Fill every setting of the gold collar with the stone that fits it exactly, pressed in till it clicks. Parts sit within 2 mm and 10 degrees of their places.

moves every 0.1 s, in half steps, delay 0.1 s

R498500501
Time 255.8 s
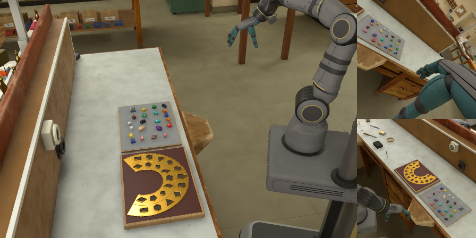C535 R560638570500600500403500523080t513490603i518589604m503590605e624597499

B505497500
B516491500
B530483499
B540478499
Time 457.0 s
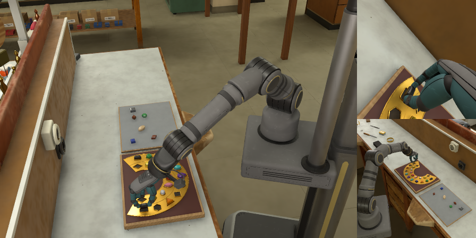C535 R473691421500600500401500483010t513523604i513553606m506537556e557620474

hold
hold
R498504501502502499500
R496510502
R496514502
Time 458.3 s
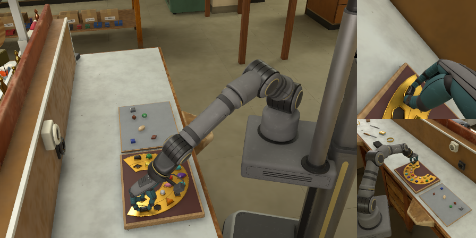C535 R472695422500600501401500483010t513523604i513553606m506537556e557621473

R501496502t500499500i500501500
Rt500499500
R504494503t500498500i500502500
R502490504t500497500i500502500
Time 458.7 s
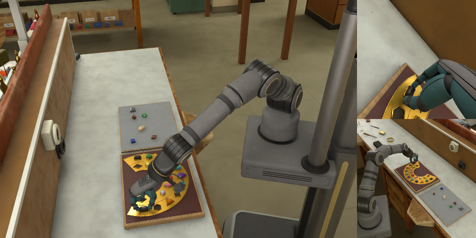C535 R472695422500600501401500483012t513521604i513555606m506537556e557621473

R501478502500500496500t500495500i500507500m500500501
R502470504501500488500t500497500i500506499m500501503
R517474508501500484500t500499500i500504499m500499505
R530484512501500484500i500501500m499500505
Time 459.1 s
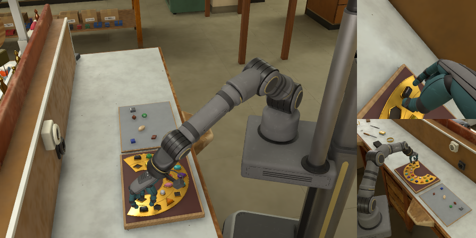C535 R473691422504600501402504483019t513518604i513561605m506537558e556620474

R529494511501500488500
R517498508
Ri500499500m500500501
hold
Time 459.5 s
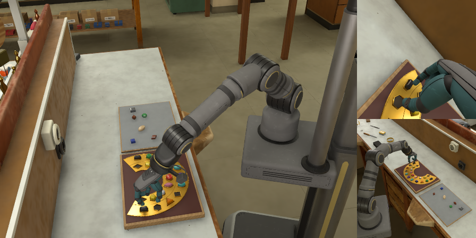C535 R477690423510599502402510483019t513518604i513561606m505537562e557618476

hold
R501504502
R503508501
R503514501
R501514502
R499514503
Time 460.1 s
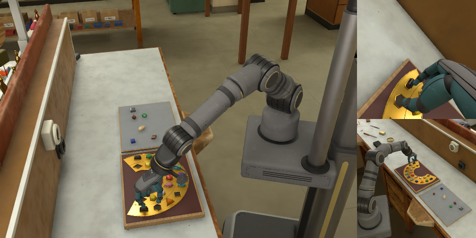C535 R478692423510599502402510483018t513518604i513561605m505537562e557618476

R499518503
R501520502
R501522502
Ri500503501
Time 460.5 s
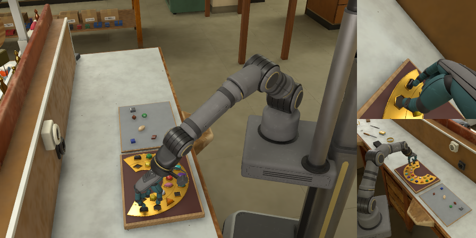C535 R477692423509600501402509483017t513518604i513559605m505537562e557619476

hold
Ri500504501
Ri500505501
hold
R504516503t500503500i500501501
R504500503t500504499i500499500
R503482505t500506499i500496500m500500498
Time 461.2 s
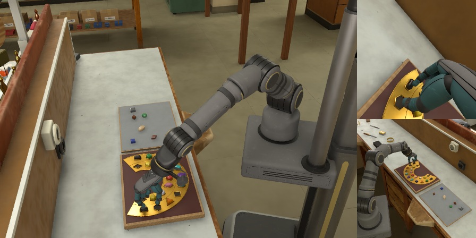C535 R477692423509600501402509483015t513520604i513559605m505537562e557618476

R499478516t500505499m500500497
R493476532500498500500t500504500i500496500
R486486560499496503500t500497501i500502501m500500502
R479490583
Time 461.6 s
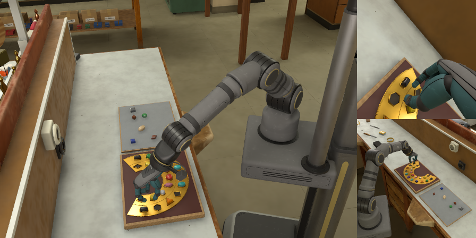C535 R476689428509600502402509482010t513524604i513556605m505536560e557616479

R473492608499496503500m500500502
R469494623499496503500m500500501
R466498631498494505500
R465500633
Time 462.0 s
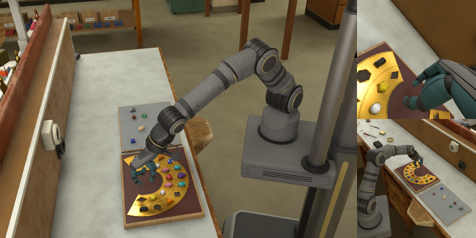C535 R471688447507600501402507479014t513520605i513558606m505536562e557609489

R464500636500496504500
R464500636500496504500
R464498636500496504500
R466500635499496503500
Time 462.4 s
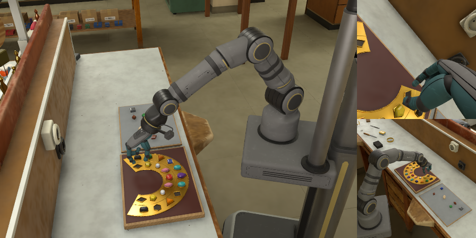C535 R464688471504600501403504477014t513520605i513558606m505536562e555606501

R466502635499496503500
R467508632499494503500
R469514623500494504500
R473518608498496505500
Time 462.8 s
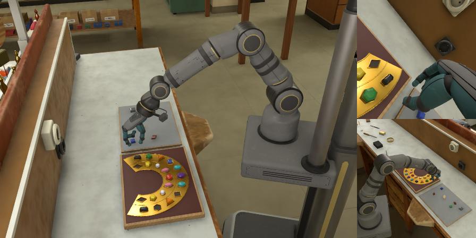C535 R458690494502600501404502474014t513520605i513558606m505536562e551607513

R480520580498496505500
R487520552
R493514528
hold
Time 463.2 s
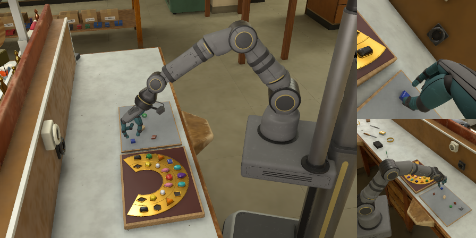C535 R455693505500600500404500472014t513520605i513558606m505536562e549609520

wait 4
R500500500
hold
hold
hold
R501510502
R503518501
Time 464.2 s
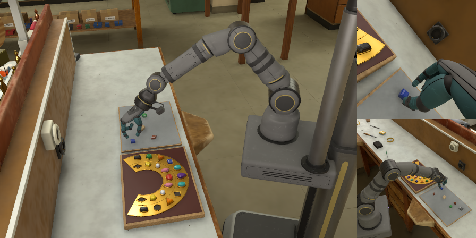C535 R455693505500600500404500472014t513520605i513558606m505536562e549609520

R503526501500498500500
R500524500
R498520501
R498514501
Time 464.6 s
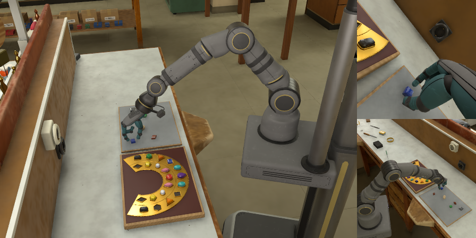C535 R456698505500600500404500471014t513520605i513558606m505536562e547611521

R501508502
hold
hold
hold
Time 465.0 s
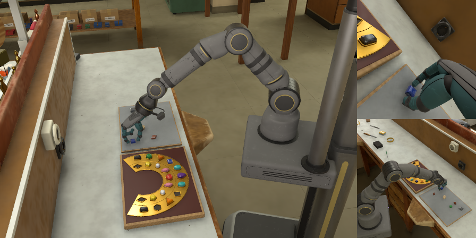C535 R456699505500600500404500471014t513520605i513558606m505536562e547611521

Rt500504500i500496500
Rt500506500i500494500
Ri500494500
Rt500505500i500493500
Rt500505500i501493500
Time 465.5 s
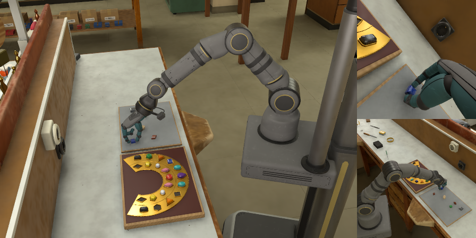C535 R455699505499600500404499471007t513526605i513554606m505536562e547611521

Rt500505500i501492499
Rt500503499i501493498
Rt500506498i501491497m500500498
Rt501507497i501492497m500500497
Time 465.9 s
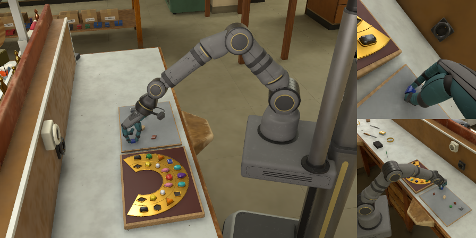C535 R455699505499600500404499471005t513526605i513551606m505536562e547611521

Ri501493498
Rt501506498m500500497
hold
hold
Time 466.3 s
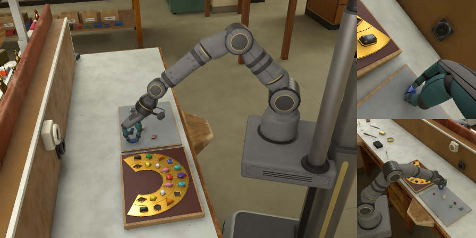C535 R456699505499600500404500471005t513526604i513551606m505537558e547611521

R500482500m500500497
R502464499
R507454490500502500500
R515458475
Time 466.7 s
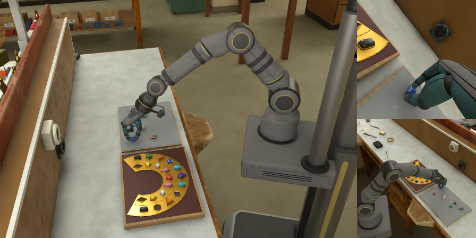C535 R456694504500600500404500472005t513526604i513551606m505537555e549609520

R527464454500504500500
R539468433
R552478414500504500500
R561488399499504498500
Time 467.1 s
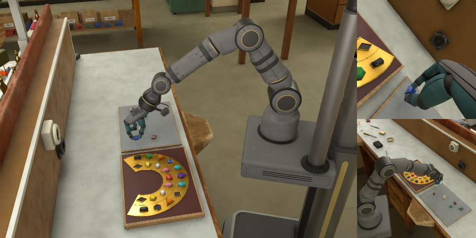C535 R462689494499600500404499473005t513526604i513551606m505537555e555605514

R565496393499506498500
R566498390
R566498390500504500500
R566498390500504500500
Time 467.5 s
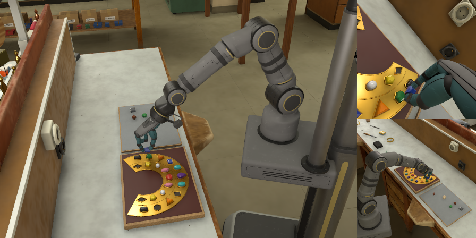C535 R473688474500600500403500476005t513526604i513551606m505537555e563601504

R567500389500504500500
R567500389500504500500
R567502389500504500500
R566504390500506500500
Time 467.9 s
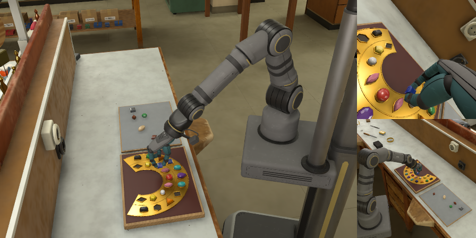C535 R485689455500600500402500479005t513526604i513551606m505537555e570601495

R560508401
R551510415500504500500
R537512438499504498500
R526512457
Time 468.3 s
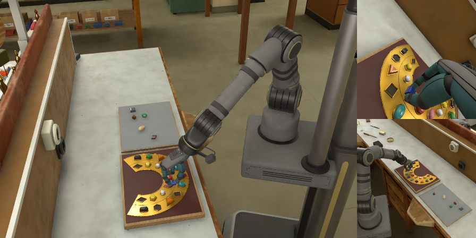C535 R495690439500600500402500481005t513526604i513551606m505537555e574603487

hold
R506504493
R500500500498500501500
hold
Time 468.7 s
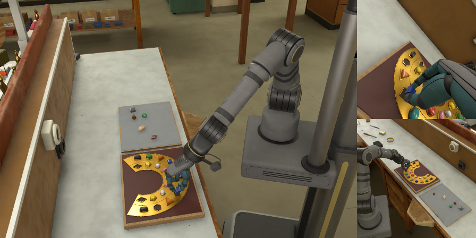C535 R497691436500600500402500482005t513526604i513551606m505537555e574604485

hold
R499504503502502504500
R497510504504502505500
R499514503
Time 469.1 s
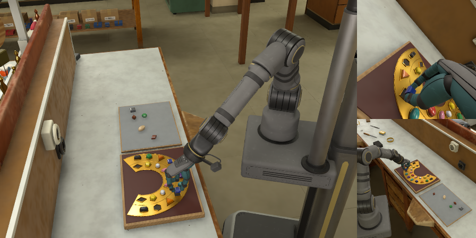C535 R496692436498600501402499483005t513526604i513551606m505537555e575604484

R499514503501502502500
R499512503
R498512501
hold
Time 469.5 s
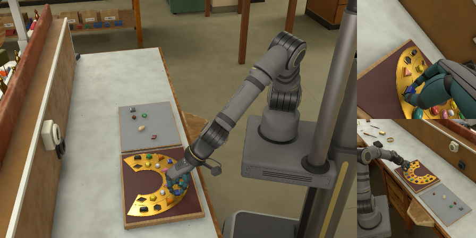C535 R496695436498600501401498484005t513526604i513551606m505537555e575605482

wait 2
R501500502
hold
Rt500503499i500497499
R499498503t500499500i500499500
Ri500501500
R499496503t500498500i500502500
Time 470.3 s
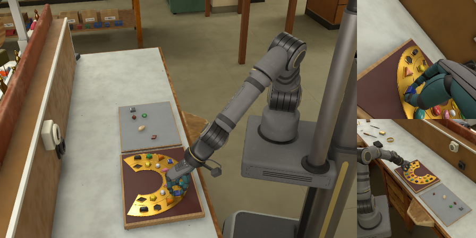C535 R496695436498600501401498484006t513525604i513552606m505537555e575605482

R502496504t500498500i500502500
R502494504t500497500i500503500
R501486502500500496500t500496500i500506499m500500502
R498474501499500489500t500498500m500500504
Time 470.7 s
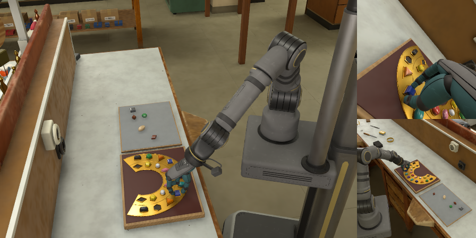C535 R497694436498600501401498484011t513522604i513555606m505537556e575605483

R506470504501500484500t500499500
R520480510500500480500m500501503
R527490510500500482500i499500500m500500502
R519498509i500499500m500500502
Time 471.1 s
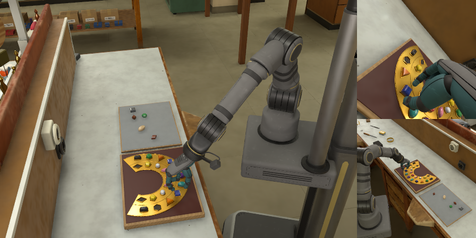C535 R499691437507600502402507484014t512521604i513559605m505537559e573603487

Rm500500502
hold
Rm500500502
Rm500500501
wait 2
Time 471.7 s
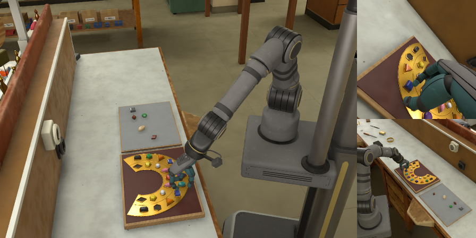C535 R501690437510599502402510484014t512521604i513558605m505537562e573603488

R497498504
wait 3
R502504504
R502510504
R500514504
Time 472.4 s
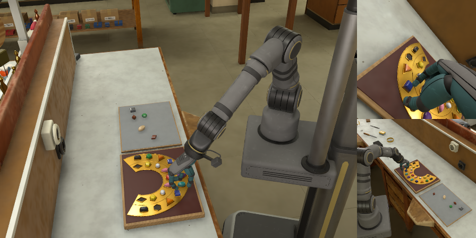C535 R500691438510599502402510484014t512521604i513558605m505537562e573603488

R499514503
R499514503
R499518503
R499520503i499502501
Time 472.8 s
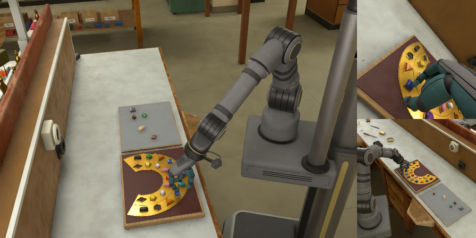C535 R500692438509600501402510484013t512521604i513556604m505537562e573603487

R501522502
Ri499504502
hold
Ri499506502
Ri499507502
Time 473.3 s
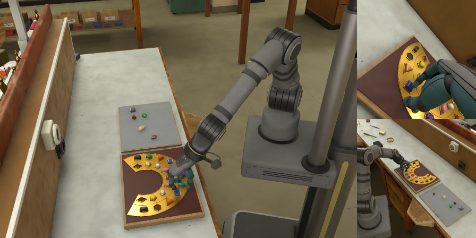C535 R500692438508600501402508484012t512521604i513555605m506537562e573603487

hold
R504518503i500508502
R504500503i500509502
R503484505i500509502
R496480515501504497500i499509502
R489480529500508500500i499504500
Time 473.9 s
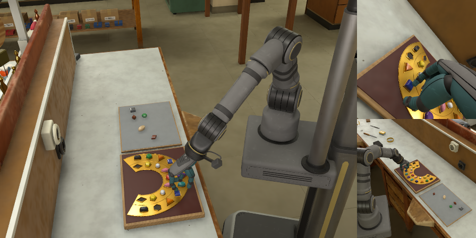C535 R500691438510600502402510484016t512521604i513563607m505537562e573603488

R482486552499512503500i500497499
R475488574499514503500i500495499
R467494595499516503500i500496499
R461496611500518504500
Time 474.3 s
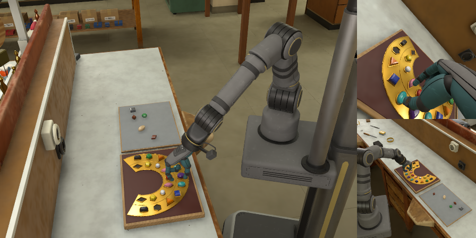C535 R496689449508600500401508492015t512521604i512559606m505537562e574600493

R460498618500518504500
R459498621500518504500
R458498619500518504500
R458500619502518504500
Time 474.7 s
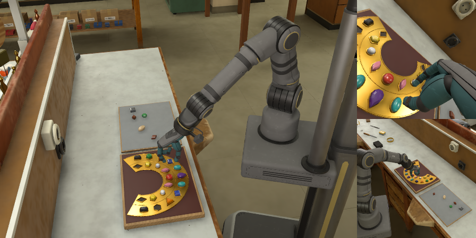C535 R489688470506600499400506503014t512521604i512558605m505537562e574599499

R458500619502518504500
R458500619502518504500
R456504620500518504500
R458508619500518504500
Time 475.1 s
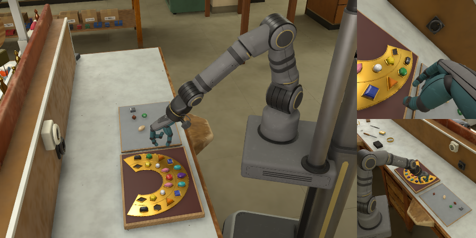C535 R481689490503600499401503514014t512521604i512558605m505537562e571599502

R462514608500516504500
R468518592502516504500
R477522568502516504500
R484520547502514504500
